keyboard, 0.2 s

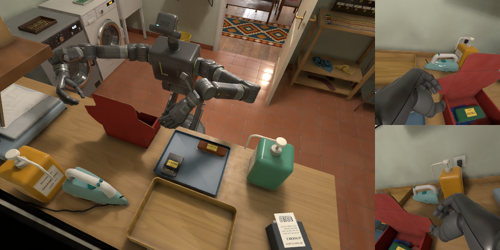R -483 676 697, 73 60 -32, -40 0 -92, 20, tips 15 29 124, 21 64 126, 4 64 125, -12 65 122, -28 67 109. L -89 683 599, -70 67 23, 31 0 95, 24, tips 15 -27 124, 21 -66 126, 4 -66 125, -12 -66 122, -28 -69 110. Base. Camera 897, 2 77 63, 100 -3 0

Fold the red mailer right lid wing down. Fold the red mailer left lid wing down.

R> d10 f6 s12 x1 L> d3 r2 s33 i1 j3 x6 thumb 0 -4 -1 index 0 2 -1 middle 0 1 0
